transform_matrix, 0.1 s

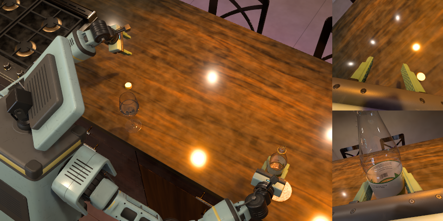R 522 -723 1056, 98 8 -16, 8 -100 0, 59. L 684 89 1088, 55 -14 -83, -73 -56 -39, 66. Camera -327 -913 2600, 44 36 -82, 56 -83 -6
right matrix: 0.158 0.084 0.984 0.522 0.010 -0.996 0.083 -0.723 0.987 -0.003 -0.159 1.056; gripper: 0.059
left matrix: 0.410 -0.730 0.547 0.684 -0.816 -0.561 -0.137 0.089 0.407 -0.390 -0.826 1.088; gripper: 0.066

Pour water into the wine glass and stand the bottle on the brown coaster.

right matrix: 0.159 -0.011 0.987 0.517 -0.004 -1.000 -0.011 -0.749 0.987 -0.002 -0.159 1.043; gripper: 0.053
